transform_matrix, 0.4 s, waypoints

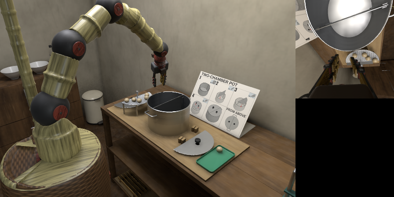R 671 415 262, 16 42 -89, -99 2 -17, 41. Base. Camera 51 -800 860, 36 81 -46, 91 -42 -3
matrix: 0.055 -0.985 0.163 0.671 -0.907 0.019 0.421 0.415 -0.418 -0.171 -0.892 0.262; gripper: 0.041
base: 0.000 0.000 0.000

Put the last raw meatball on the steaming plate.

matrix: 0.043 -0.985 0.166 0.705 -0.908 0.030 0.417 0.261 -0.416 -0.169 -0.894 0.263
